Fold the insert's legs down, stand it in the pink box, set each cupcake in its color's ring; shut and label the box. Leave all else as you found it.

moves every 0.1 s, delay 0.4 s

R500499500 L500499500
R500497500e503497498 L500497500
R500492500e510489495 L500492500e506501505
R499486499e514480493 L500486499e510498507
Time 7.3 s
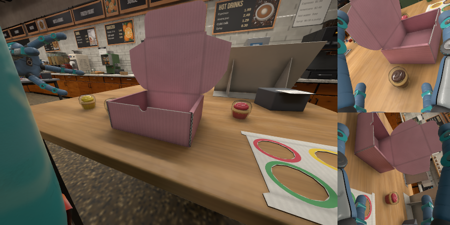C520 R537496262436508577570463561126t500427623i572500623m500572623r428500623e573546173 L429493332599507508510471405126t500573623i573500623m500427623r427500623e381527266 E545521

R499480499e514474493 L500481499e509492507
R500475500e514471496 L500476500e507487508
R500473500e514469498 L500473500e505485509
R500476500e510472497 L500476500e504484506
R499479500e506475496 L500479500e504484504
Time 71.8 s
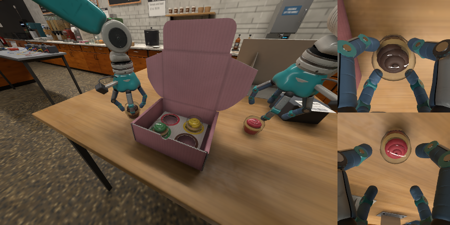C534 R573544320498597524424483563073t500457623i543500623m500543623r457500623e628477261 L464554339500600501406500467050t500532623i532500623m500468623r468500623e416457304 E505536

L538489473500501500500e526493501
L541498472500501500500e531497501
L542502472e534498500
L541505471500501500500
L541505472
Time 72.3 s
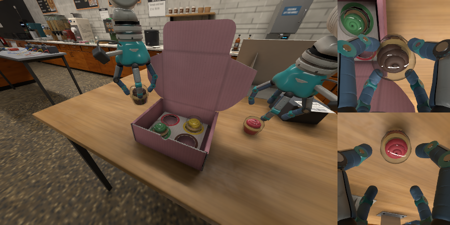C534 R573545320498597524424483562073t500457623i543500623m500543623r457500623e628478261 L477532329500600500405500469050t500532623i532500623m500468623r468500623e420444302 E505536

L542506472500501499500
L539506473e537505494
L524503483e524502495
Le507502499
hold
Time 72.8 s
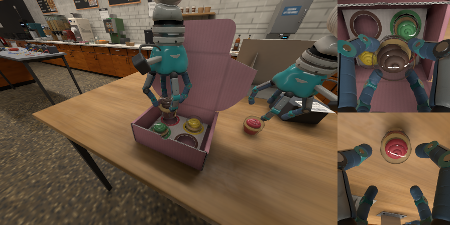C534 R573545320498597524424483562073t500457623i543500623m500543623r457500623e628478261 L500534314499600500404500471050t500532623i532500623m500468623r468500623e439444302 E505536

hold
hold
R500499499
L500498498
hold
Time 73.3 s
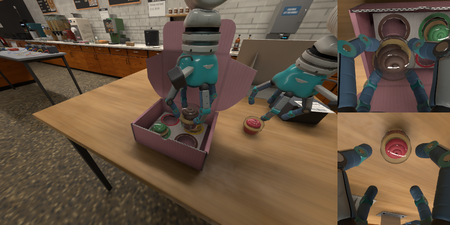C534 R573545320498597524424483562073t500457623i543500623m500543623r457500623e628478261 L511536307500600500404500471050t500532623i532500623m500468623r468500623e449446301 E505536

L500498499
hold
hold
L499517500
L499536500
L499540499
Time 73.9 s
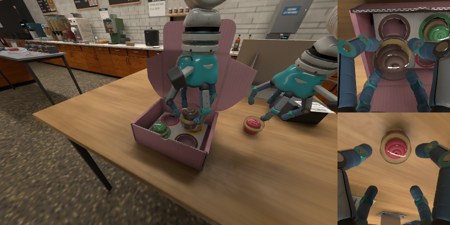C534 R573545320498597524424483563073t500457623i543500623m500543623r457500623e628478261 L511536307500600500404500471050t500532623i532500623m500468623r468500623e449446301 E505536

L500534499e510522500
Re500496501 L500528499
L500520499t500495498i492500498m500508498r507500498
L500510499t500498500i497500500m500503500r503500500
Lt500501500i501500500m500499500r499500500
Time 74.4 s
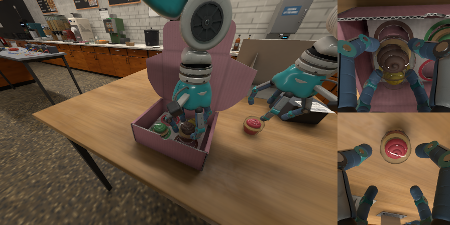C534 R573545320498597524424483563073t500457623i543500623m500543623r457500623e628478261 L510550307500600500404500471050t500532623i532500623m500468623r468500623e451454302 E505536

Lt500502500i502500500m500498500r498500500
Lt500503500i503500500m500497500r497500500
Lt500504500i504500500m500496500r496500500
Lm500496500
Lt500503500i503500500r497500500
hold
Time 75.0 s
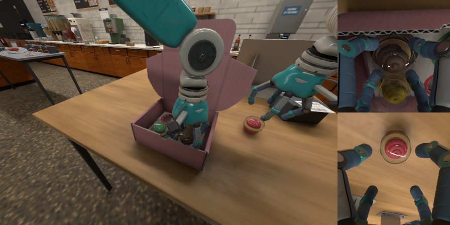C534 R573545320498597524424483562073t500457623i543500623m500543623r457500623e628477262 L511558307500600500404500471054t500534623i534500623m500466623r466500623e454460301 E505536

hold
Lm500499500r499500500
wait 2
L499482501t500502500i502500500m500498500r498500500
L497465503t500504500i505500500m500495500r495500500
L493457506501502500500t500505500i505500500m500495500r495500500
L488459510503504499500
L481469514506508497500e475473500
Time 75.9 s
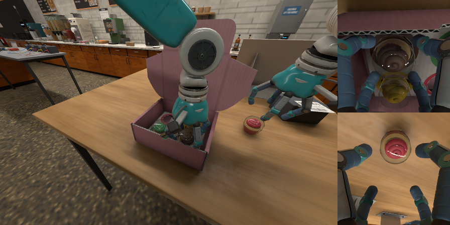C534 R573545320498597524424483562073t500457623i543500623m500543623r457500623e628477262 L511558307500600500404500471063t500539623i538500623m500462623r462500623e454460301 E505536

L473480517508512496500e470476500
L469485518510514496500
L468486518510515495500
L468487518510515495500
L468487517510514495500
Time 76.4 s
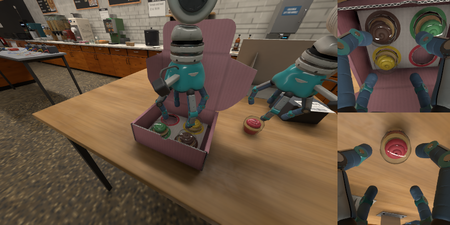C534 R573544320498597524424483563073t500457623i543500623m500543623r457500623e628477262 L505539312503600505403504478073t500544623i543500623m500457623r457500623e444446302 E505536

L468486517511514496500
L468486518511515496500e461490490
L468487518510515495500
L468487518510514495500
L468487518510514495500
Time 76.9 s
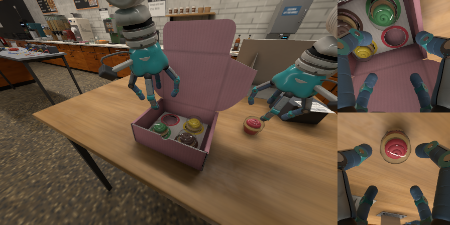C534 R573545320498597524424483562073t500457623i543500623m500543623r457500623e628477262 L488532323516596521401515507073t500544623i543500623m500457623r457500623e422438301 E505536

L468487518510514495500
L468487518510514496500
L468487518510515496500
L471487517510514495500
L473488516510513496500e468516483
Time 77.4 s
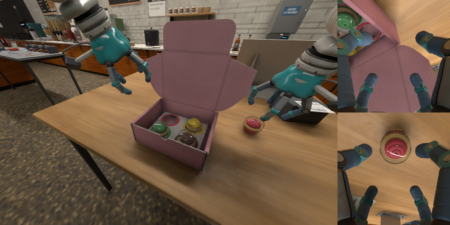C534 R573545320498597524424483562073t500457623i543500623m500543623r457500623e628477262 L471525334533589533409519537073t500544623i543500623m500457623r457500623e400435294 E505536

L480492511507509498500
L491496504
hold
hold
R498517501
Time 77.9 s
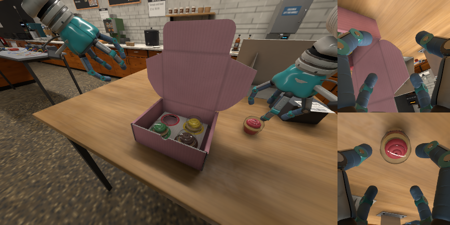C534 R573545320498597524424483563073t500457623i543500623m500543623r457500623e628477262 L455518344549578538424517563073t500544623i543500623m500457623r457500623e382438284 E505536

R496534504t500501500i498500500m500498500r502500500
R498537506i499500500m500499500r501500500
R500529506
R499515503
R499504500
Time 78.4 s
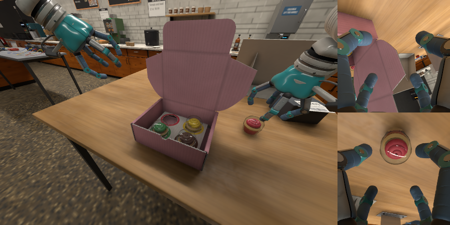C534 R573548321498597524424483562073t500457623i543500623m500543623r457500623e627478262 L453517345551577539426516565073t500544623i543500623m500457623r457500623e379440283 E505536

R500499499
Rt500504500i496500500m500496500r504500500
Rt500511500i489500500m500489500r511500500
Rt500504500i494500500m500494500r506500500
Rt500502500i498500500m500498500r502500500
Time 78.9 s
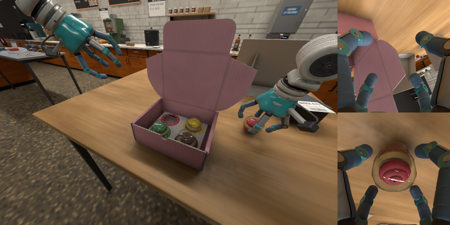C534 R572561323498597524424483562072t500457623i543500623m500543623r458500623e624486264 L453517345551577539426516565073t500544623i543500623m500457623r457500623e379440283 E505536

Rt500501500i499500500m500499500r501500500
Rt500505499i494500499m500493499r506500499
Rt500503500i497500500m500496500r503500500
Ri497500500r502500500
Rt500504499i493500498m500493498r507500498
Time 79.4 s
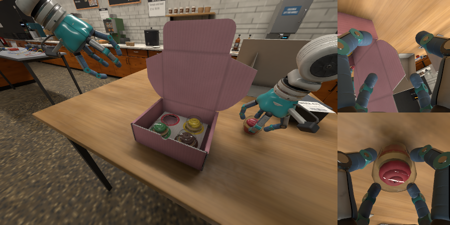C534 R572561323498597524424483562059t500464623i536500623m500536623r464500623e624486264 L453517345551577539426516565073t500544623i543500623m500457623r457500623e379440283 E505536

Rt500508498i488500497m500488497r512500497
hold
hold
R499485493500501500500
R497472484500503500500
R493471469500506500500
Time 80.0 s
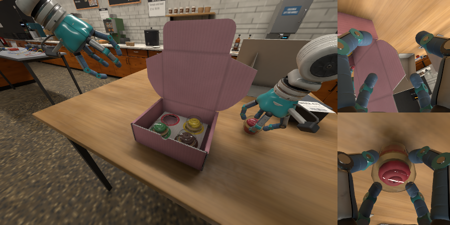C534 R572560323498597524424483562052t500467623i533500623m500533623r467500623e624486264 L453517345551577539426516565073t500544623i543500623m500457623r457500623e379440283 E505536

R487476458500509500500
R478477460500511500500
R469476470500511500500
R459476484499511500500 L499499500
R454478495499511500500e464502536
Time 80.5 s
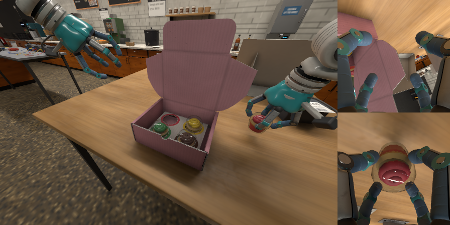C534 R571552316499597524427483566051t500467623i533500623m500532623r468500623e627482261 L453517345551577539426516565073t500544623i543500623m500457623r457500623e379440283 E505536

R451481506500511500500
R451484513500510500500
R451487519500509501500
R453491523500508501500
R454494526500508500500
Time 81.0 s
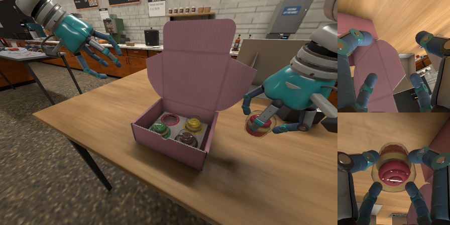C534 R552540303505597524442483580051t500467623i533500623m500532623r468500623e619482270 L453517345551577539426516565073t500544623i543500623m500457623r457500623e379440283 E505536

R454497528500507500500
R456500530500507501500
R458503531500507501500
R459506533501507500500
R462507531501506500500
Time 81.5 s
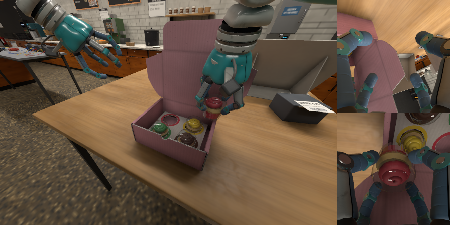C534 R526534315509597522457483589051t500467623i533500623m500532623r468500623e592483287 L453518345551577539426516565073t500544623i543500623m500457623r457500623e379440283 E505536

R477504519
R493500506
hold
R501499499
R500502499
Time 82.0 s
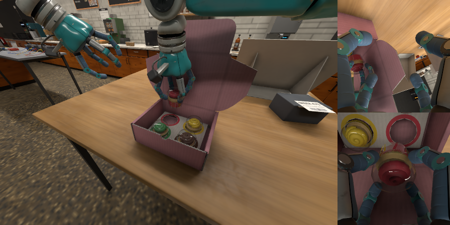C534 R503537332512597521469484594051t500467623i533500623m500532623r468500623e562483291 L453518345551577539426516565073t500544623i543500623m500457623r457500623e379440283 E505536

R500518500
R500534500e495515496
R500538500
R500534500
R500528499
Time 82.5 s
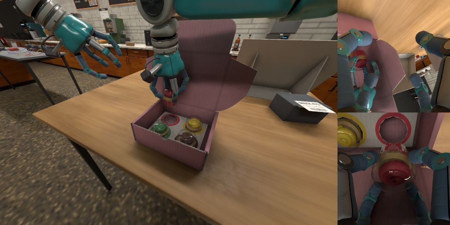C534 R501538334511597521469483594051t500467623i533500623m500532623r468500623e560483291 L453518345551577539426516565073t500544623i543500623m500457623r457500623e379440283 E505536

R500521499500501500500t500505499i492500498m500492498r508500498
R500510499t500502500i497500500m500497500r503500500
Rt500499500i501500500m500501500r499500500
Rt500498500i502500500m500502500r498500500
Rt500497500i503500500m500503500r497500500
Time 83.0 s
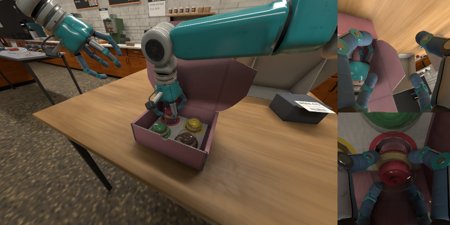C534 R501557334511597521469483594051t500467623i533500623m500532623r468500623e557492288 L453518345551577539426516565073t500544623i543500623m500457623r457500623e379440283 E505536

Rt500497500i503500500m500503500r496500500
R500499499m500503500r497500500
Ri502500500m500503500
Rt500499500r498500500
Rt500499500
Rt500499500i501500500
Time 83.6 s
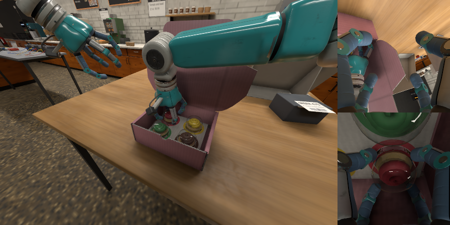C534 R501560334512597521470483594060t500463623i537500623m500536623r463500623e556493287 L453518345551577539426516565073t500544623i543500623m500457623r457500623e379440283 E505536

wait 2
R499482495t500498500i502500500m500502500r498500500 L504488511501504503500t500492500i495500500m500505500r505500500
R498465490t500495500i504500500m500505500r496500500 L508477523502508507500t500490500
R497456482t500495500i505500500m500505500r495500500 L511474527502510508500t500495500i495500500m500505500r505500500
R496457475500499499500t500504500i496500500m500496500r504500500e510479507 L511475527502510508500t500496500i495500500m500505500r505500500
R501464480502492498500t500510499i487500498m500486498r513500498 L510474526502509508500i495500500m500505500r505500500
R508473488503485496500t500502500i497500500m500497500r503500500 L509475524502508507500t500497499m500505499
R512477493503483495500t500501500i499500500m500499500r501500500 L506484515502505505500t500488497i483500496m500517496r517500496
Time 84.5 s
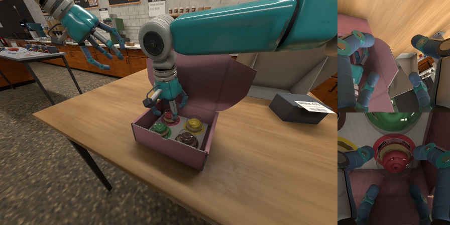C534 R501551331512597521470483594068t500459623i540500623m500541623r460500623e558490288 L455512352549579536431510571062t500536623i539500623m500460623r460500623e381440285 E505536

R512478494504483495500t500509498i488500497m500488497r512500497 L502494504501502502500t500496499i495500499m500505499r505500499
R511478493504482495500t500503501i498500501m500498501r502500501 Lt500503501i502500501m500497501r498500501
R511477492504482494500t500506499i490500498m500490498r509500498 Lm500493502
R512477493504483494500t500497501i505500502m500505502r495500502
R512477494503483495500m500505501
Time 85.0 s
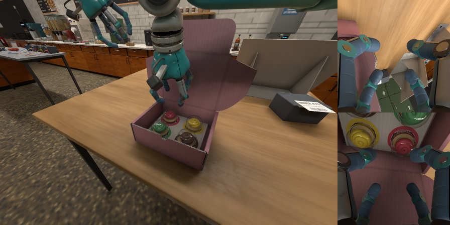C534 R503535324512596527452481586059t500463623i535500623m500535623r465500622e566481291 L459501363544584532441501581048t500531622i532500622m500469622r468500622e391441292 E505536

R511478493503482495500i506500501m500506501
R512477493504482495500
R513477493504482495500
R512477494503483495500
R512477494504483495500
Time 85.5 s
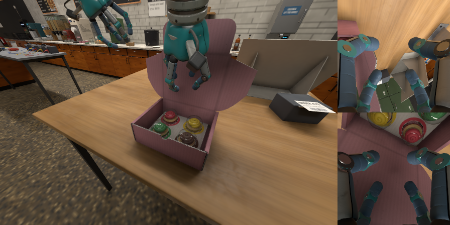C534 R510522321509592538423483561051t500467623i532500623m500532623r468500623e575472292 L459501363544584532441501581053t500533623i533500623m500467623r467500623e391441292 E505536

R513477494504483495500
R514476494504482495500
R514477494504482495500
R514477495504483495500
R514476496503483495500
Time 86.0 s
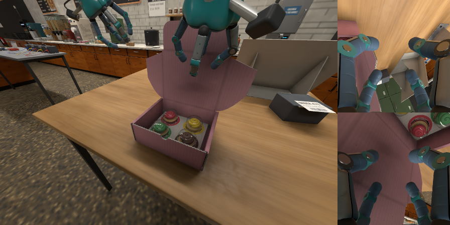C534 R516510318503588547405487530054t500466623i534500623m500534623r466500623e586463290 L459501363544584532441501581053t500534623i533500623m500467623r467500623e391441292 E505536

R515476495503482494500
R514478495504484495500
R508486497503490497500
hold
hold
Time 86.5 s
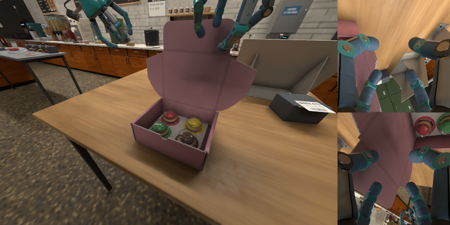C534 R524497316494585552400496496054t500466623i534500623m500534623r466500623e598455285 L459501363544584532441501581053t500534623i533500623m500467623r467500623e391441292 E505536

R500499499
Re500496499 B499500499
B495500489
B487500473
L501497497 B482500462
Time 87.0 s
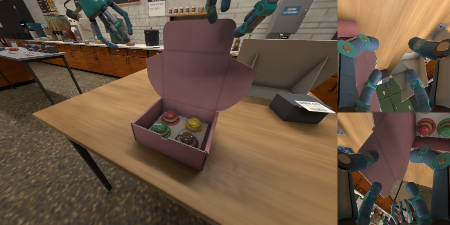C534 R527493315491584554401500483054t500466623i534500623m500534623r466500623e604451282 L459501363544584532441501581053t500534623i533500623m500467623r467500623e391441292 E505536

R501498496 B483499463
L501498499 B490497474
R500500503
R499501504499500500500 L499502504
R499499500
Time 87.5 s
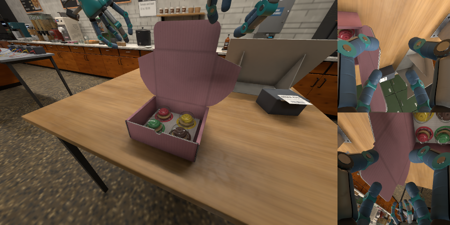C534 R527493315491584554401500484054t500466623i534500623m500534623r466500623e603450284 L459501363544584532441500581053t500534623i533500623m500467623r467500623e390441292 E505536

hold
R500497496
hold
hold
hold
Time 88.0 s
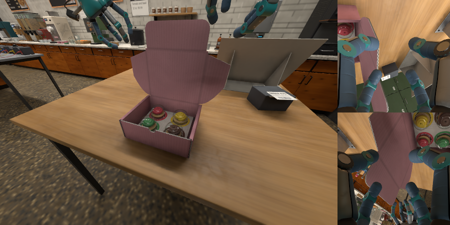C534 R527493315491584554401500484054t500466623i534500623m500534623r466500623e604450281 L459502363544584532441501581053t500534623i533500623m500467623r467500623e391441292 E505536

hold
R501500501 L503497496 B500500500
R508507516500499500500 L519496487500499500500
R516514532 L533494478500497500500
R521516538500499500500 L525494482
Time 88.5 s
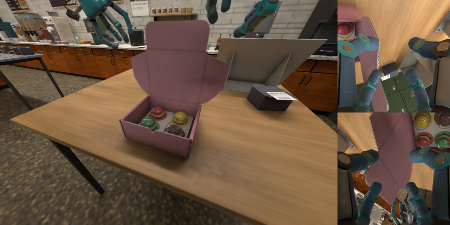C534 R527493315491584554401500484054t500466623i534500623m500534623r466500623e604450281 L459501363544584532441501581053t500534623i533500623m500467623r467500623e391441292 E505536

R519515535501499500500 L509496492
R509509521501499500500
R502502507
hold
hold
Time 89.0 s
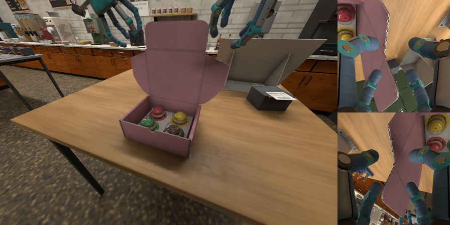C534 R534499329490584553402500482054t500466623i534500623m500534623r466500623e607455280 L469500357543584533439500579053t500534623i533500623m500467623r467500623e394436292 E505536

hold
hold
R499498499
L500499499
R499498498
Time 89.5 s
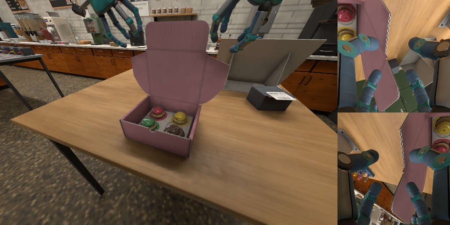C534 R536501333490584554402500481054t500466623i534500623m500534623r466500623e609457279 L469500357543584533439500579053t500534623i533500623m500467623r467500623e394436292 E505536

hold
hold
hold
R497510503499504503500 L504510500498496498500e506500503
R495521507499508506500 L508522501496492497500e511504507
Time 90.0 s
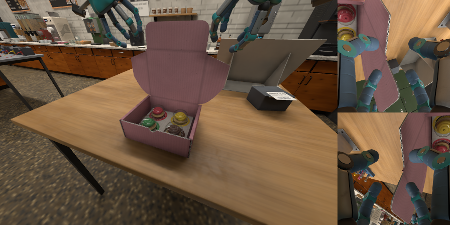C534 R535501332490584554402500481054t500466623i534500623m500534623r466500623e609457279 L469500357543584533439501579053t500534623i533500623m500467623r467500623e394437292 E505536

R495526509499509506500 L510526502495491496500
R494526509499510506500 L510525501495490496500
R493524508499510506500 L509524500496490496500
R495521506499509506500 L508521499496491496500
R497513502499512506500 L505514497496488496500
